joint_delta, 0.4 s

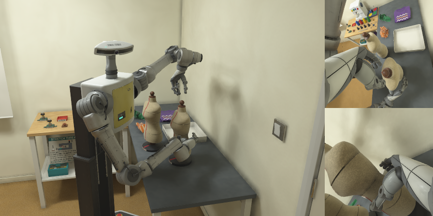R joints 27 3 -56 95 84 -34 32, 374 304 201, -69 72 -7, 73 69 -1, 104, tips 8 -17 129, 25 119 131, 6 120 131, -11 121 127. L joints 91 98 -70 128 -57 107 32, 342 336 485, 33 -13 -94, 87 -34 35, 46, tips 14 -20 134, 26 -82 135, 7 -82 135, -10 -44 71. Torso joints 804. Base. Camera 893 -1259 985, -37 86 -34, 92 39 0

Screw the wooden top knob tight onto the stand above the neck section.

R489475476496455518526500t500500500i500500500m500499500r500500500 L466529448499526345946501t500500500i500500500m500500500r500500500 B500500500
